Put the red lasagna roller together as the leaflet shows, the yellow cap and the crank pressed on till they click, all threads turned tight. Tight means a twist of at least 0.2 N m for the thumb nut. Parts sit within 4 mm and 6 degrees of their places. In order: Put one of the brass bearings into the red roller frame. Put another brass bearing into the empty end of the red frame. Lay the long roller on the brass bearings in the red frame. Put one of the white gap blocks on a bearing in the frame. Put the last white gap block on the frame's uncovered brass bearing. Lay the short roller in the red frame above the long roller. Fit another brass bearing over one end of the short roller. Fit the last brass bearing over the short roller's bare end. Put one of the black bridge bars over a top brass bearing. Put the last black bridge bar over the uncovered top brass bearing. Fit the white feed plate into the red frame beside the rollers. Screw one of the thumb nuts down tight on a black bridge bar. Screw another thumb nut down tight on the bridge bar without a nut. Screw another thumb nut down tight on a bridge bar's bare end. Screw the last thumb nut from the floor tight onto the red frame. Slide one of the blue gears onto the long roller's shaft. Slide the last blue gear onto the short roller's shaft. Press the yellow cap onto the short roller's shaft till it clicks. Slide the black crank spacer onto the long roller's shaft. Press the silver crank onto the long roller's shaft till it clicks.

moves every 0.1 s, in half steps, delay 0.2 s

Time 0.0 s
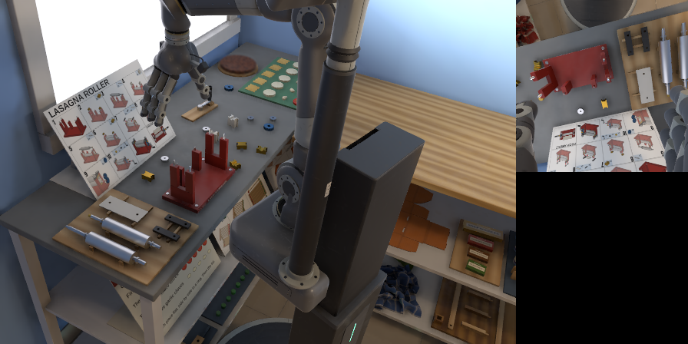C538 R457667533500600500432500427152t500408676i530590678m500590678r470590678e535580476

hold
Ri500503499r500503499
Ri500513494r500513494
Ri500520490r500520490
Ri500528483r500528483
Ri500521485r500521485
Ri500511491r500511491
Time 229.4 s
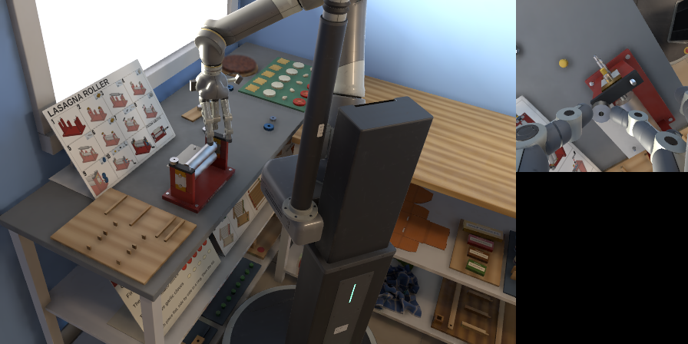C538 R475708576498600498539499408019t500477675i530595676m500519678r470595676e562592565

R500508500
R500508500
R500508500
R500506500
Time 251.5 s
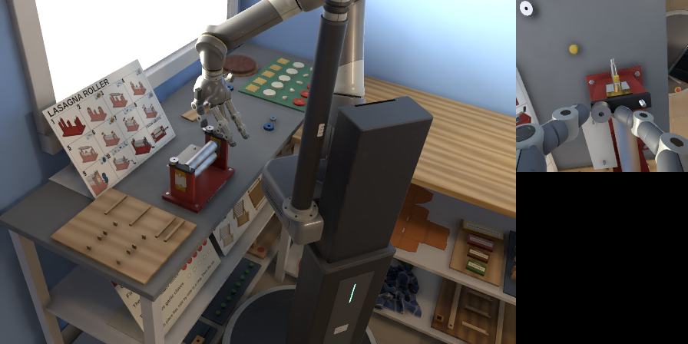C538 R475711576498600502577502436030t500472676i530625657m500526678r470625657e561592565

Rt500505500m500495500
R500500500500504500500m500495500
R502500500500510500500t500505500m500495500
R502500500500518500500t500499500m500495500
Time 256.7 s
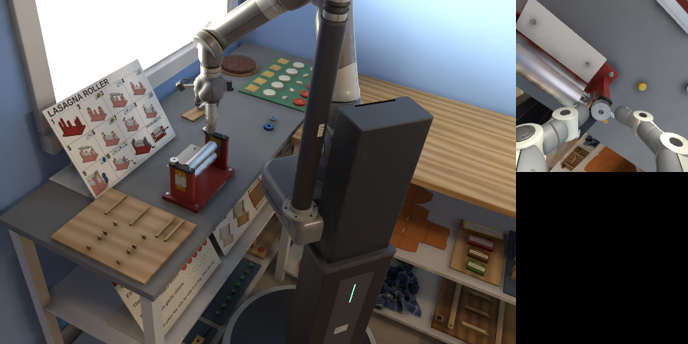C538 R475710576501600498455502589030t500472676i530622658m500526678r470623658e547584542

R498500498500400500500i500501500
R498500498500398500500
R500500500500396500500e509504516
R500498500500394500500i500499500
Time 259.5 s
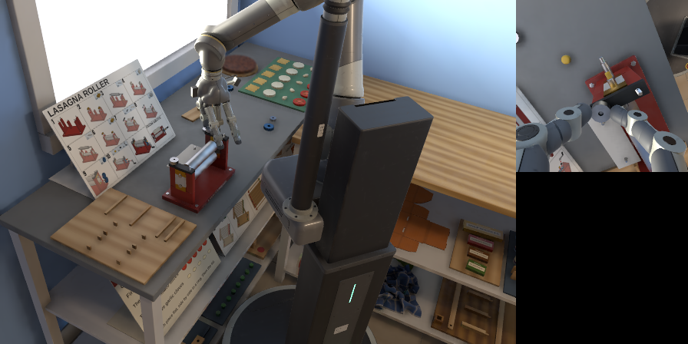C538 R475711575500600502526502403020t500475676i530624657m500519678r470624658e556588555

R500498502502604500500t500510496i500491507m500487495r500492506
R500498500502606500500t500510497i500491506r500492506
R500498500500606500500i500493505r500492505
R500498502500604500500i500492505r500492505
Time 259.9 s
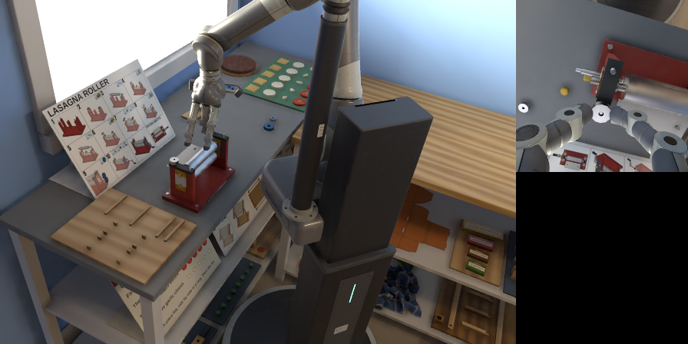C538 R475711576501600502456503410019t500477676i530614666m500519678r470615665e552586549

R500498502500604500500i500492505r500492505
R500498502500604500500t500509497m500486495r500492505
R500498502500604500500i500495503r500492505
R500498502500606500500
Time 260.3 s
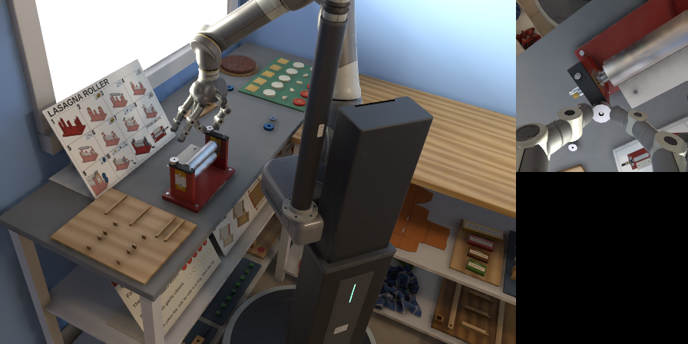C538 R474711576503600501404503471019t500477676i530605672m500519678r470605671e549586546

R502498500500606500500
R502498500502604500500e499496494
R502498500502602500500
R502498500500600500500
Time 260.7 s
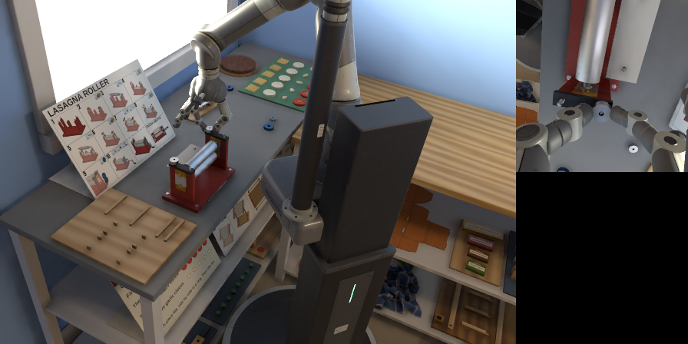C538 R474711576502600499419503558019t500477676i530601674m500519678r470599675e547585544

R502498500500600500500
R502498500500600500500
R502498500500600502500
R502498500502600500500
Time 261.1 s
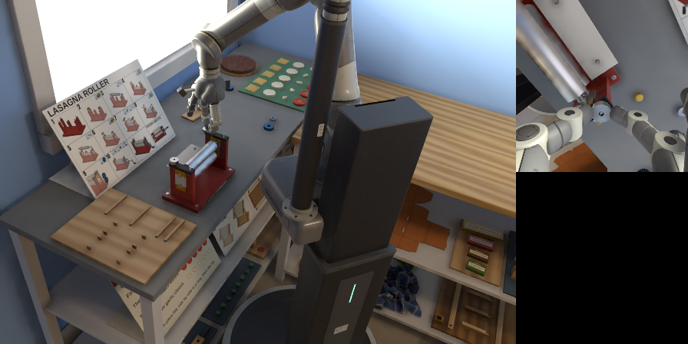C538 R475711576501600498474503597019t500477676i530601674m500519678r470599675e546584542

R502498500502598500500
R502498498500596500500
R502498498500596500500
R502500500500598500500
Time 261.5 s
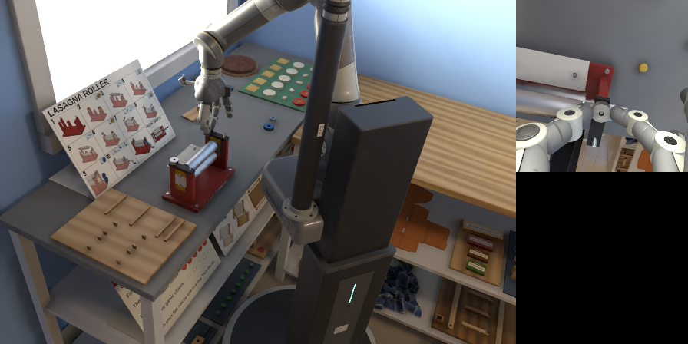C538 R475711576499600498556502583019t500477676i530601674m500520678r470599675e546584539

R500500500502596500500
R500500502502594500500
R500500500500592500500
R500500498500564500500
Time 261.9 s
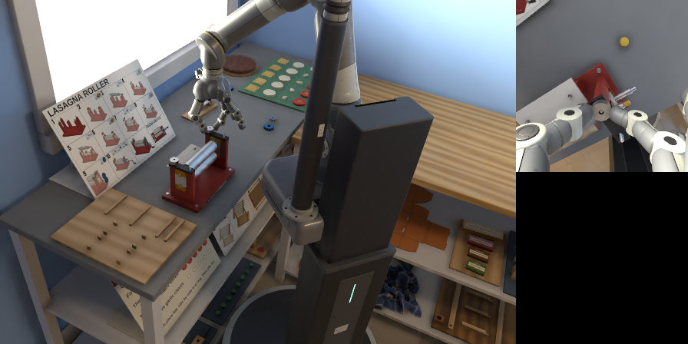C538 R475711576498600499595502532018t500477676i530601674m500519678r470599675e546583536

R500502500500526500500
R500502498
hold
Rt500508498i500499500m500487495
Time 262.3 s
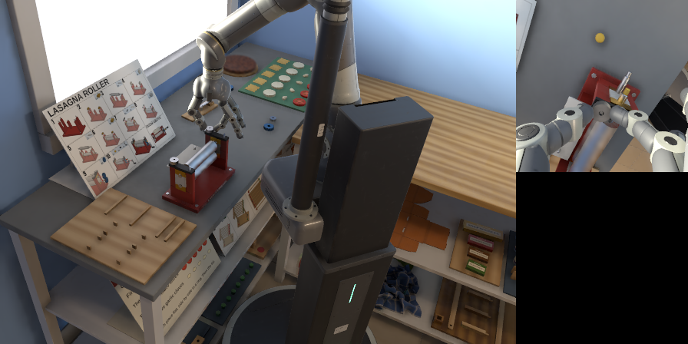C538 R475710576497600500600503494019t500477676i530601674m500520678r470599675e545583535

R500502498500486498500t500503499m500494498
R500502498500466498500t500499500i500501500m500501500
R500500498498440500500t500498500i500501500m500502500
R500496498498418500500t500497500m500503500
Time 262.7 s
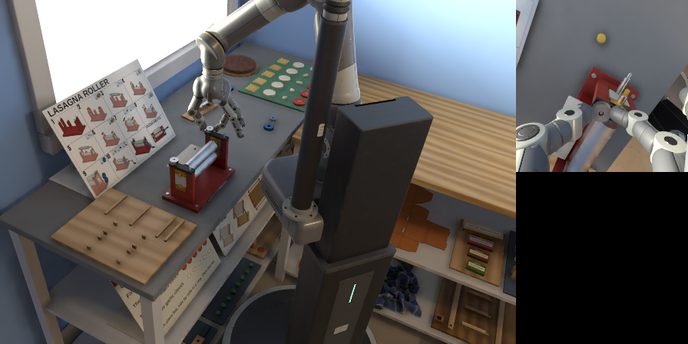C538 R475710576498600500600502506021t500476676i530601674m500520678r470599675e545583536

R500494502500408500500t500496500m500504500
R500498502500406500500i500504497m500505500r500505497
R500500502500406500500t500498500i500512492r500514491
R500500502500406500500i500514491r500519487
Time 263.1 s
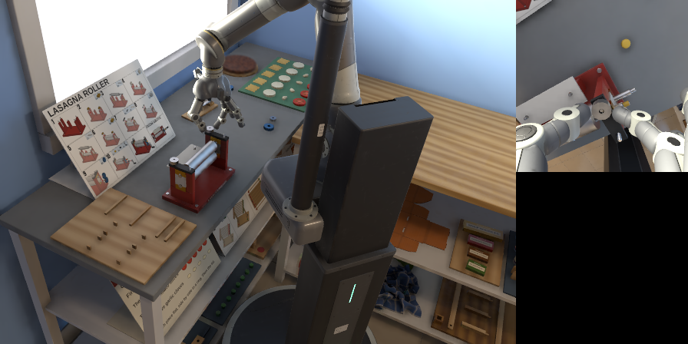C538 R475710576499600498567502574030t500472676i530603673m500525679r470601674e546583537

R498498500500404500500i500515489r500516489e504504517
R500500500498404500500i500512490r500512491
R500504500498402500500i500509492m500499500r500508494
R498510500500400500500i500506495r500505496
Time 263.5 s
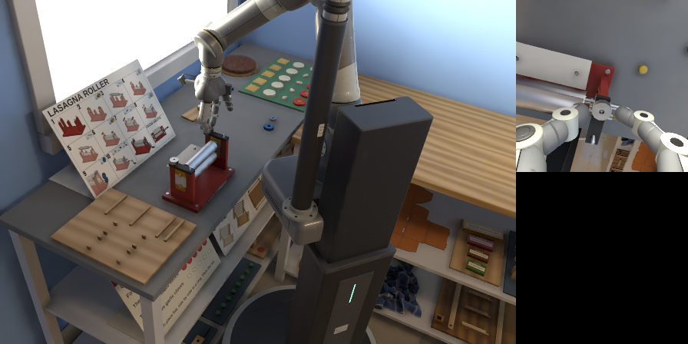C538 R475710576500600498508502600031t500472676i530618662m500527679r470619661e547584540

R498512500500420500500
R502508500500462500500r500501499
R502502500500492500500
hold
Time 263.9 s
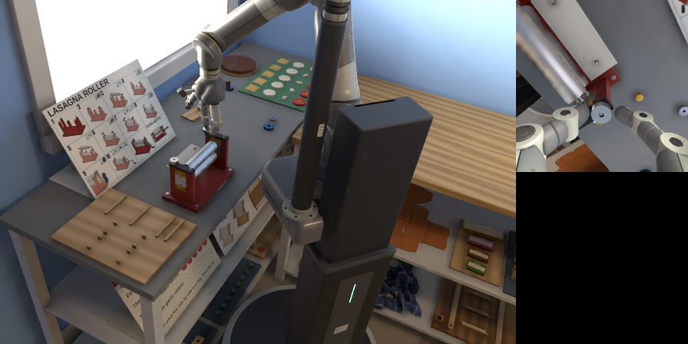C538 R475712576501600498453502588030t500472676i530624657m500526678r470624658e546585543

hold
R498500500500502500500t500505500m500494500
R498500500500504500500
R500500500500508500500t500505500m500494500
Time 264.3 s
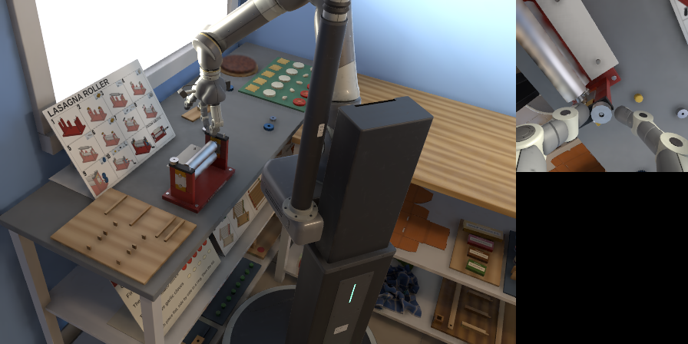C538 R474712576501600498454502589026t500474676i530624657m500523679r470623658e546585543

R500500500500510500500t500501500m500494500
R500500500500520500500t500507498i500499501m500489496r500501499
R502500500500532500500t500520492i500494505m500470485r500498502
R502500500500544500500t500532485i500493506m500455472r500494505
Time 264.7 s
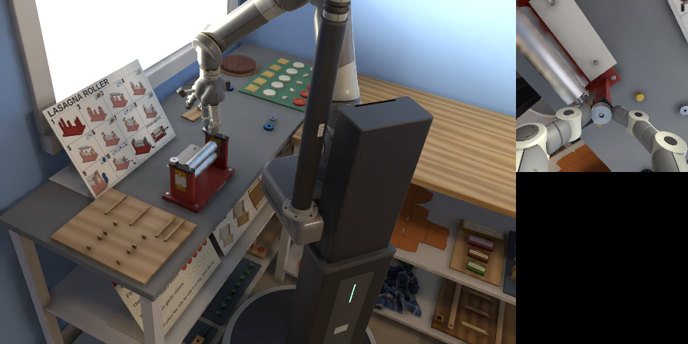C538 R474712576501600498466502594019t500476676i530624658m500519678r470623659e546585543

R502498500500552500500t500534482i500492506m500452468r500491507
R502498500500556500500t500534482i500492506m500452469r500491507
R502498500500556500500i500492506r500494504
R502498500500556500500i500492505r500497502
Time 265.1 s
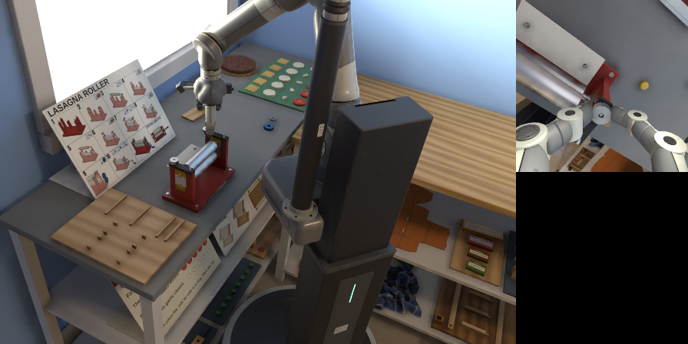C538 R475712576500600498500502600017t500478675i530615664m500518677r470612668e546584542

R502498500500552500500i500492505m500451469
R500498500500534500500i500492505
Ri500492505
Ri500492504
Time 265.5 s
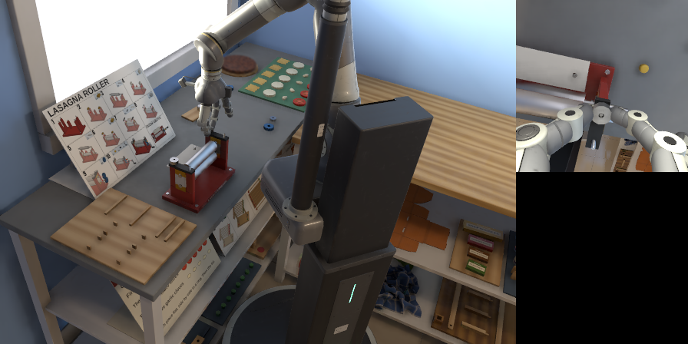C538 R475712576500600498534502594017t500478675i530606671m500518677r470606672e545584540

Ri500493503r500502499
Rt500526488i500497501m500461479
Rt500509497i500502499m500486495r500501500
Rt500499500i500505498m500501500
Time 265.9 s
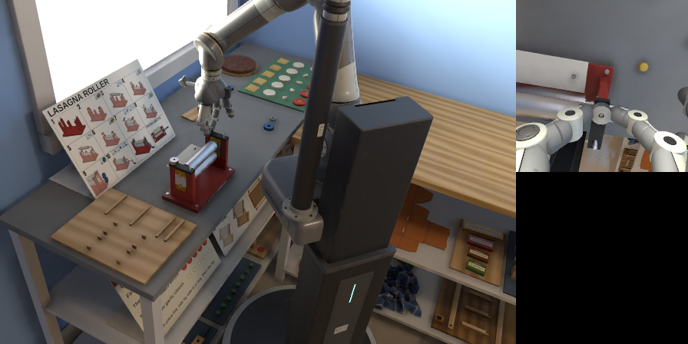C538 R475712576500600498534502594017t500478675i530597675m500518678r470607671e545584540

Rt500498500m500502500r500499501
Rt500497500m500502500
Rt500497500m500503500
Rt500492500i500511493m500508500r500509493
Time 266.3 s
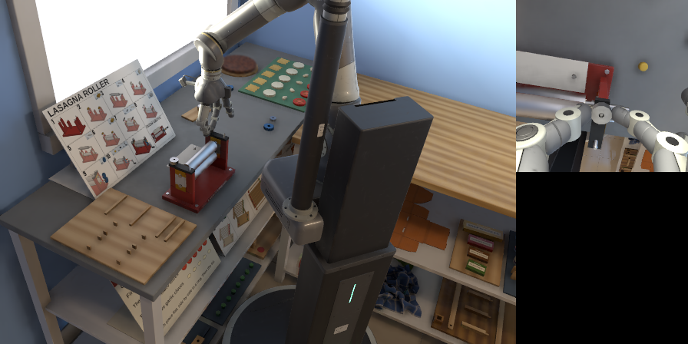C538 R475712576500600498535502594024t500474676i530602673m500522678r470606672e545584540

Rt500493500i500516489r500514490
Rt500497500i500516489m500505500r500514489
Ri500512491r500511491
Ri500508494
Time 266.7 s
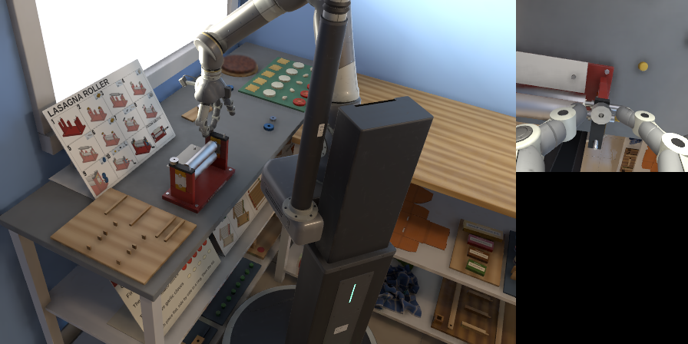C538 R475712576500600498535502594037t500468676i530616664m500529678r470618663e545584540

Ri500505496r500504497
R502498500r500502498
Ri500501499
R500496500
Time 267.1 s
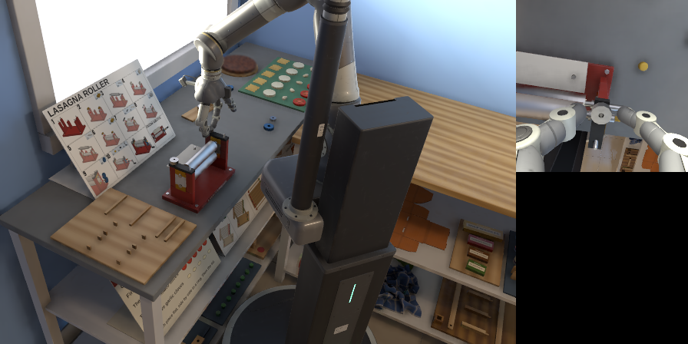C538 R475712576500600498535502594037t500469676i530624658m500529678r470624658e545584540

R502480502
R506462510500498500500
R529454537500492500500
R548456570500484500500
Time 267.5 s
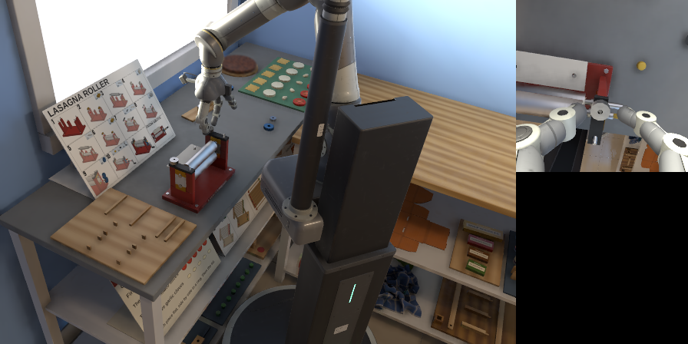C538 R476706578499600498533502594037t500469676i530625657m500529678r470624657e547583538

R562470591500480500500
R569484599500480500500
R570496601500478498500
R571508599500478498500
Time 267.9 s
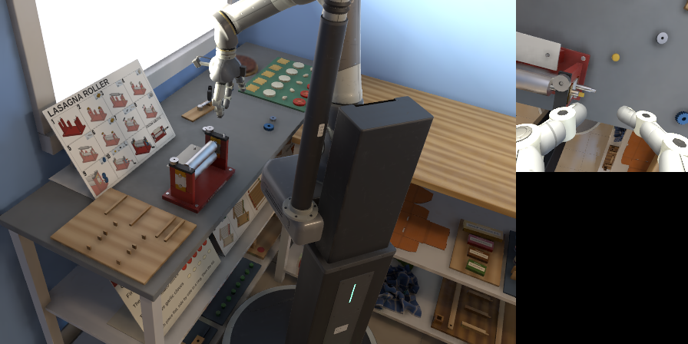C538 R490700598499600498519502598037t500469676i530625657m500529678r470624657e552583538

R567530596502480500500
R564552592502480500500
R561562587502480498500e509526573
R560566584502480498500
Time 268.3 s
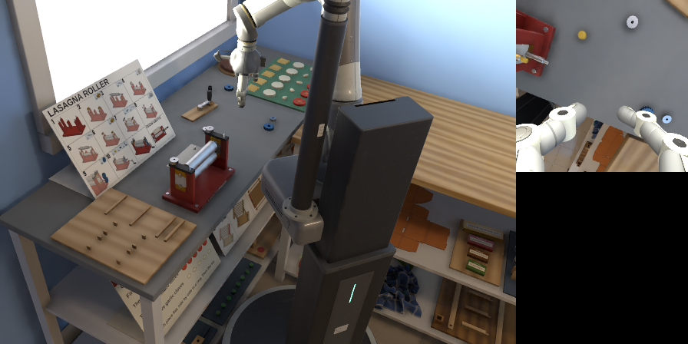C538 R505708619500600498502502600037t500469676i530625657m500529678r470624657e553586550

R560566584502480500500
R560564584504480501500
R560566584504480499500
R560566584502480498500
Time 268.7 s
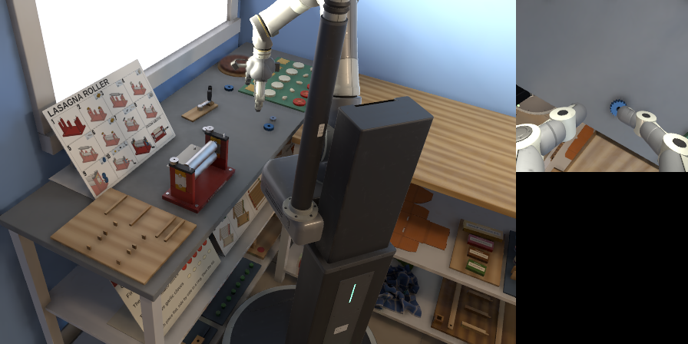C538 R517721636500600498488502599037t500469676i530625657m500529678r470624657e556594567

R554562581502480500500
R548558572504482501500
R533550546504488501500
R514540519
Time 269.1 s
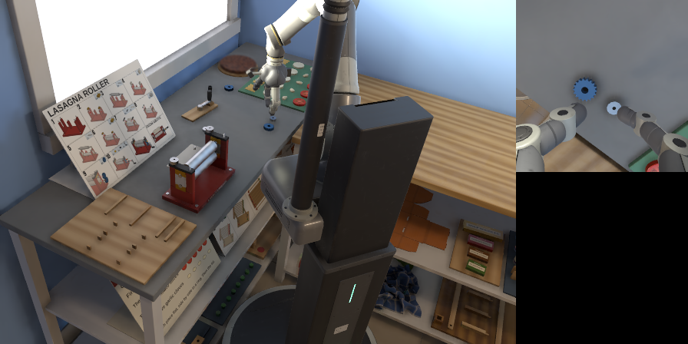C538 R529735654500600499473501596037t500469676i530625657m500529678r470624657e560605583

R501522506
hold
hold
hold
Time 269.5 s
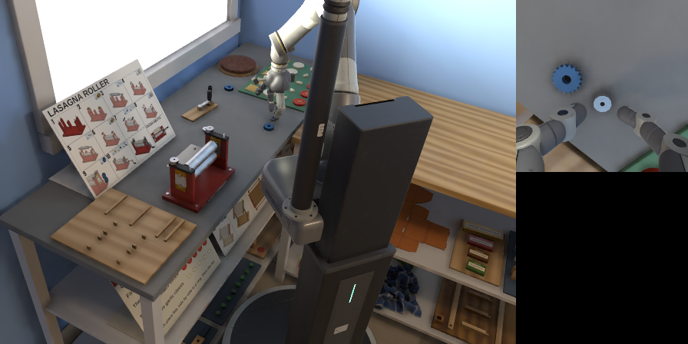C538 R531741657500600500471500596037t500469676i530625657m500529678r470624657e560609586

R500514500
R500530500
R500532500
R500524500
